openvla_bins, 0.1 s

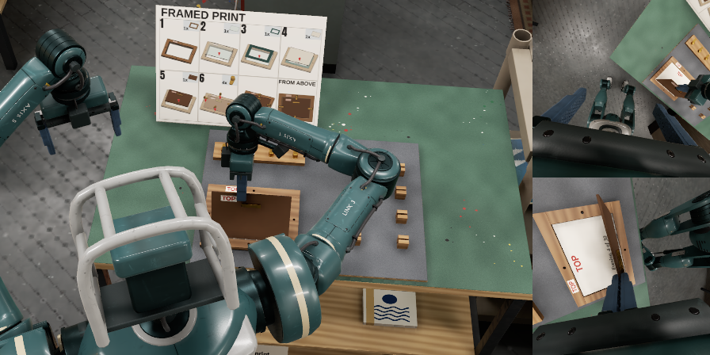R -55 37 1644, -4 83 55, -5 55 -83, 2. L -329 -73 1340, -2 59 81, 93 -29 24, 110. Base. Camera 1484, 2 -59 -80

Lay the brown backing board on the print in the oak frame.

128 128 128 128 128 128 1 128 128 128 128 128 128 255 128 128 128
